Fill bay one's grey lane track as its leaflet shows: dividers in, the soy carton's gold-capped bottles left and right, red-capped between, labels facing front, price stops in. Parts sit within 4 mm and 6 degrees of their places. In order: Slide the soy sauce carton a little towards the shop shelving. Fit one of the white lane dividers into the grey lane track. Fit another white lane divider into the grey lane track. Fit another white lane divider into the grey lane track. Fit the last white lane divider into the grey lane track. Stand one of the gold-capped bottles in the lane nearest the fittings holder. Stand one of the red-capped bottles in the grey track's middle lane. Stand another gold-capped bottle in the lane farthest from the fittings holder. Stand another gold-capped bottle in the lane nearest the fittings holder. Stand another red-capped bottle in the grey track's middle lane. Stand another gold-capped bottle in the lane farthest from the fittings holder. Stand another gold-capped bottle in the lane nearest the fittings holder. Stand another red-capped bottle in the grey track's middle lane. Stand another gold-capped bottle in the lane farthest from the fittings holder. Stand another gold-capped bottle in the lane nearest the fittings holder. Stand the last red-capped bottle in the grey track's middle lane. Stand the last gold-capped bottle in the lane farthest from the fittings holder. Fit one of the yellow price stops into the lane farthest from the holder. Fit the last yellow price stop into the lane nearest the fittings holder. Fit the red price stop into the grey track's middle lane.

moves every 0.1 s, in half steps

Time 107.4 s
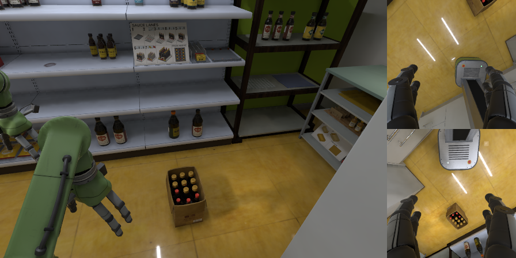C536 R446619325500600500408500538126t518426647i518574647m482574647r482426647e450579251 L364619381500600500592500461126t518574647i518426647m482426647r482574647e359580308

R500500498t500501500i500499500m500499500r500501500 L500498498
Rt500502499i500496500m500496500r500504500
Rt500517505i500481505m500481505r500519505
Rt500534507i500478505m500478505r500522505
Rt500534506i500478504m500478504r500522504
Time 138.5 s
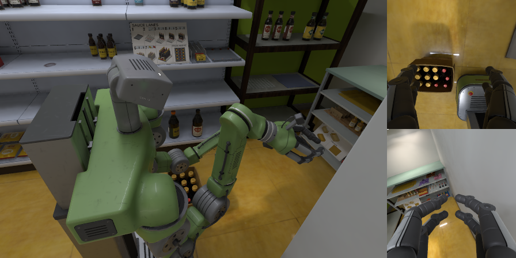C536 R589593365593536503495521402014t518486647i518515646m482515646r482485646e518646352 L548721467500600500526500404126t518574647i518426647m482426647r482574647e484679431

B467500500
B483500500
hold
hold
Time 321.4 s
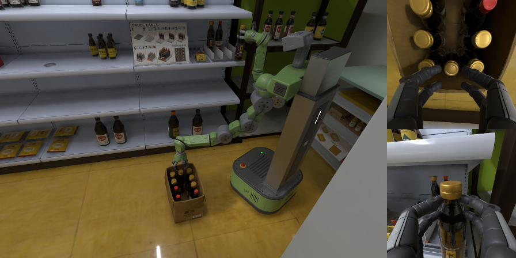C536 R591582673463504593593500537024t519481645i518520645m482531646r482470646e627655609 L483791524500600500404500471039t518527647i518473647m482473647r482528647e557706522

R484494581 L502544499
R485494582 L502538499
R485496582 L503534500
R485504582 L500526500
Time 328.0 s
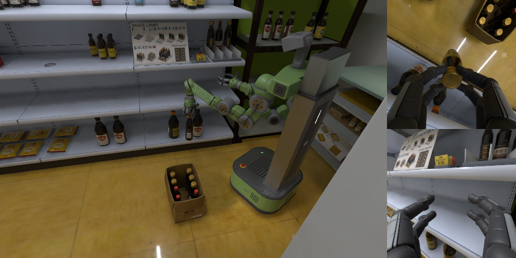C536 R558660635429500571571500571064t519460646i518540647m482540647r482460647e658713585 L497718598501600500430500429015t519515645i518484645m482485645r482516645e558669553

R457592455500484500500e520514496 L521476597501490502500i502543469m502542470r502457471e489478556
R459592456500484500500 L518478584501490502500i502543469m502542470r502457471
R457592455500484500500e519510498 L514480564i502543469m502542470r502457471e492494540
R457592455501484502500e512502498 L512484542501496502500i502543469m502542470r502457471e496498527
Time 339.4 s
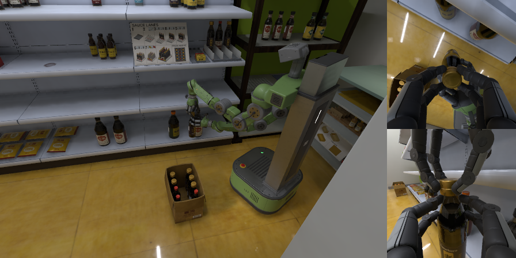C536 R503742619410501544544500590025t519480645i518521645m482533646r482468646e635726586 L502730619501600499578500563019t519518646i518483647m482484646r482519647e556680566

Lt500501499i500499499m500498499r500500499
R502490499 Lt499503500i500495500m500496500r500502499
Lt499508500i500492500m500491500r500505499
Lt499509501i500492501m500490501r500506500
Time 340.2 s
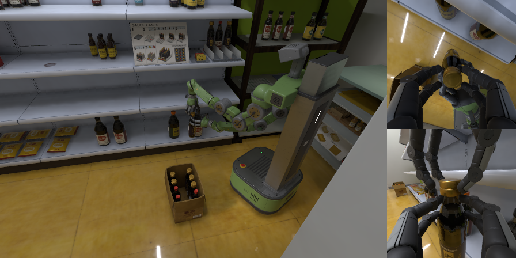C536 R503742618410501544544500590025t519480645i518521645m482533646r482468646e635726586 L502729619501600499578500563038t519527647i518474647m482473647r482528647e556679566

L503462500r500499500
L503450497
R509492495 L503452497e495482504
R521492491 L503466497
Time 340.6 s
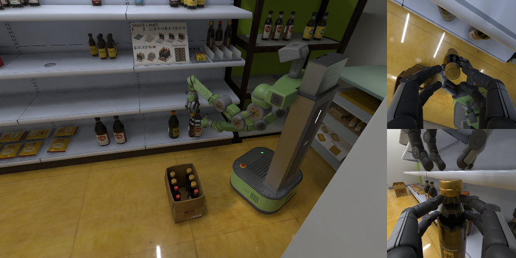C536 R503742618410501544544500590025t519480645i518521645m482534646r482468646e635726586 L502720619501600500578500562038t519527647i518473647m482473647r482527647e556674567

R542490481 L501486492
R560486472 L500500482498498501500
R576472466501502502500t500528486i500458476r500551473 L498514463498494501500
R581452466501504502500 L494524443501490502500
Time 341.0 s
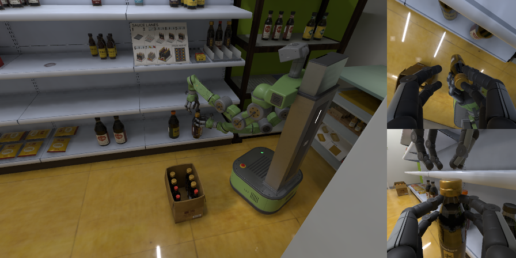C536 R515740613410501545545500590025t519480645i518521645m482533646r482468646e648731584 L501720615500600499577500564038t519527647i518473647m482473647r482527647e556675564

R572424480501506502500 L492536424500488500500
R553402492501508502500 L490542410500486500500
R541390502501510502500 L488546404500484500500
R538388505500510500500 L487546402500484500500
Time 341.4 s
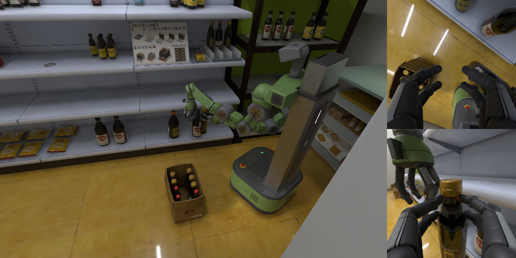C536 R526725610412501548548500588025t518480645i518521645m482533646r482468646e659731582 L499727599500600500571500570038t519527647i518473647m482473647r482527647e559684552

R538384505500510500500 L488546404498486501500
R538384505501510502500 L488546404498486501500
R538386508500510503500 L488546404499484498500
R536386509501510502500e483482496 L487546402499484498500e510538455
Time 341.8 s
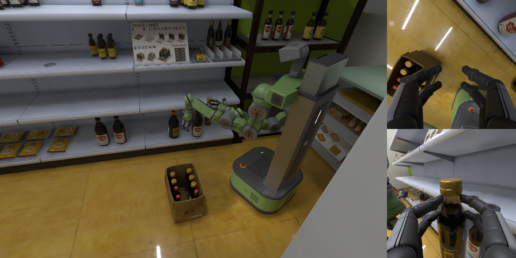C536 R536700612417502555555500584025t518480645i518521645m482534646r482468646e660727582 L495739576500600500561500579038t519527647i518473647m482473647r482527647e562693541

R533386512501512502500e475478495 L489546402498484501500e510542458
R531386516500512500500e468472496 L489546402498484501500e511538460
R529386520500512500500e462466498 L488544404498486501500e508534462
R528388521500512500500 L488546404498484501500
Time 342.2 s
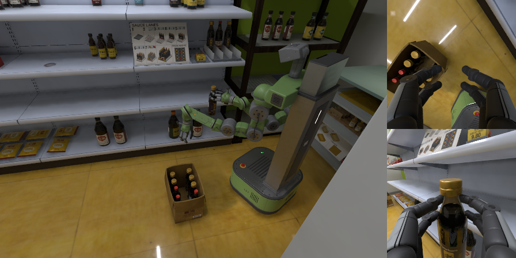C536 R542677615421502561561500579025t518480645i518521645m482534646r482468646e654721581 L492749555500600500552500585038t519527647i518473647m482473647r482527647e565701532

R525388524501512502500 L488546404498484501500
R522386526501512502500 L487546402500484500500
R518390532500512500500 L487544402498484501500
R518390534498512501500 L488544404498482501500
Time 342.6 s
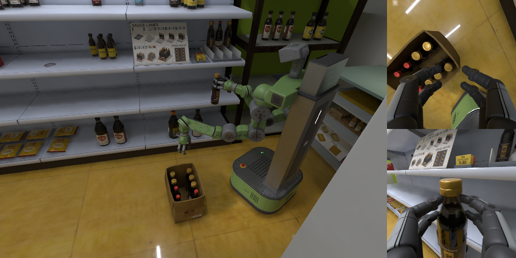C536 R546657621426502567567500574025t518480645i518521645m482533646r482468646e643711581 L490759537500600500542500591038t519527647i518473647m482473647r482527647e565706525

R514390535498512501500 L488544404498482501500
R512392537500512500500 L487544402500482503500
R512392539500510500500 L487546402500482503500
R510392541500510500500 L488544404498482501500
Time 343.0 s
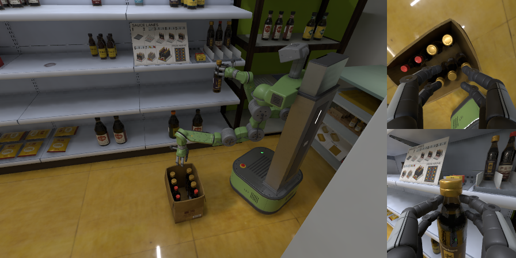C536 R548632630433503574574500567025t518480645i518521645m482533646r482468646e631695583 L486770514500600500528500596038t519527647i518473647m482473647r482527647e563710518

R512390542501512502500 L488544404498480501500
R510392541501512502500 L488544404498480501500
R512392539500512500500 L488540414498484501500
R512392539500512500500 L490532425498486504500
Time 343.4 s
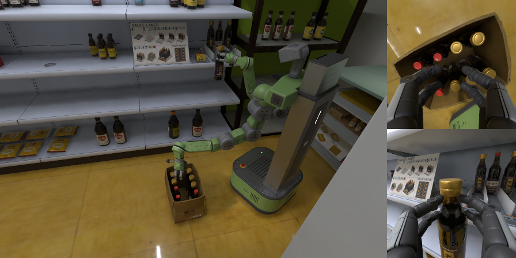C536 R550610639440503580580500560025t518480645i518521645m482533646r482468646e622676587 L483780494501600500515500599038t519527647i518473647m482473647r482527647e558711510

R510394541500510500500 L492522447498490504500
R512396542501510502500 L496512467498494501500
R517410546501508502500 L497504484
R521432547501504502500
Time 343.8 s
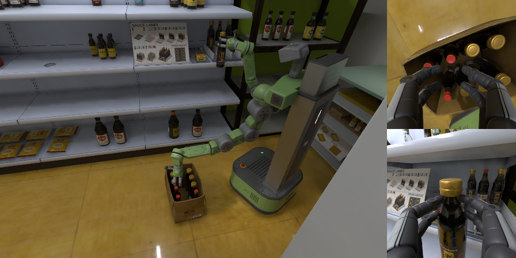C536 R553589649446504584584500554025t518480645i518521645m482533646r482468646e617657592 L482784485500600500510500600038t519527647i518473647m482473647r482527647e555711506

R520458540
R516476528
R510488512500500500500
hold
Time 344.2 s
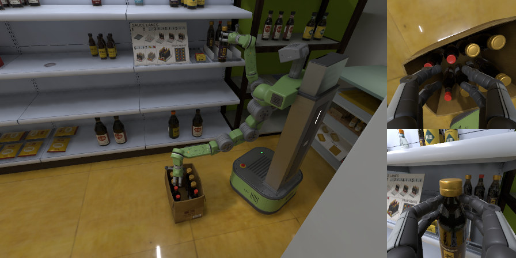C536 R555583656447504585585500553025t518480645i518521645m482534646r482468646e617652596 L482784485500600499510501599038t519527647i518473647m482473647r482527647e556711507

R504494499
hold
hold
hold
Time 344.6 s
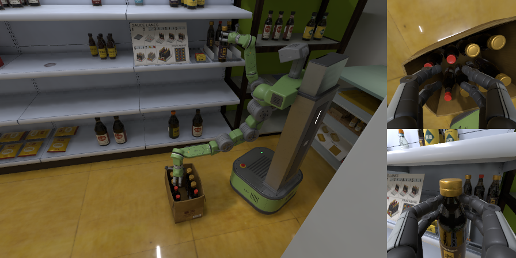C536 R555583656447504585585500553025t518480645i518521645m482534646r482468646e617652596 L482784485500600499510501599038t519527647i518473647m482473647r482527647e556711507

hold
hold
hold
R506496498 L500498500
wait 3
R503496510501502502500t500527487i500459477m500448473 L501506502
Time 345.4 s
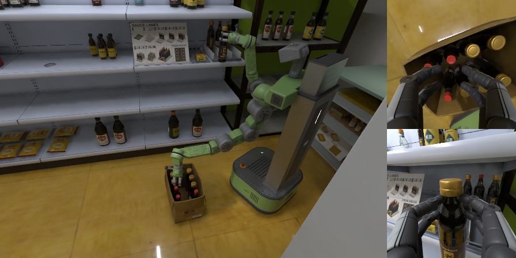C536 R555583655447504585585500553025t518480645i518521645m482534646r482468646e617652596 L482784485500600499510501599038t519527647i518473647m482473647r482527647e555711507

R499496524503502503500 L500518500
R494496546504504505500 L500536500501498502500
R488496564505504503500 L499548498
R487496578 L502550499
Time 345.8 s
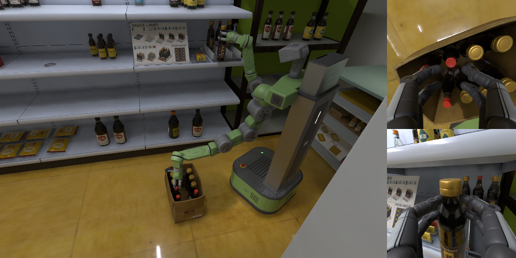C536 R553583665449501586586500551025t518480645i518521645m482533646r482468646e617652602 L482792485500600500509500600038t519527647i518473647m482473647r482527647e554712506

R484496584503500503500 L500542500e492514499
R485496585 L501538502
R485498585 L502534499
R485502585 L502526499
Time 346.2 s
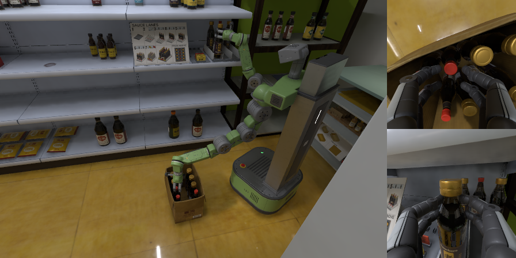C536 R549584683450500586586501550025t518480645i518521645m482533646r482468646e617650613 L481801485500600500509500600038t519527647i518473647m482473647r482527647e552714506

R485510582 L503520500
R485512582 L500508500
R485508582
R487500581
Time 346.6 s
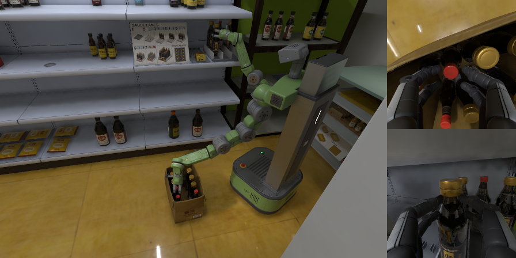C536 R545587700450500586586501550025t518480645i518521645m482533646r482468646e618647622 L481804485500600500509500600038t519527647i518473647m482473647r482527647e551714505

R489496574
R490494557
R495494541
R497496531
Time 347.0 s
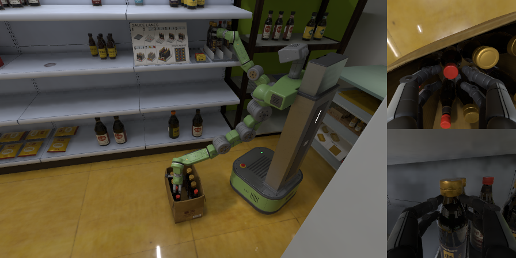C536 R541588716450500586586501550025t518480645i518521645m482533646r482468646e618641628 L481804485500600500509500600038t519527647i518473647m482473647r482527647e552715505

R498498523
R502504512
R504506502
R504502499500500500500
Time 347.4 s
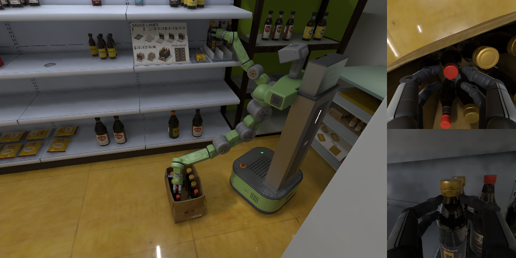C536 R541589719449499586586501551025t518480645i518521645m482533646r482468646e619641630 L481804485499600500509500600038t519527647i518473647m482473647r482527647e552715505

hold
hold
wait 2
R504500499t500514495i500477492m500470491r500529491 Lt500495500i500505500m500506500r500495500
Rt499500500i500499500m500499500r500501500
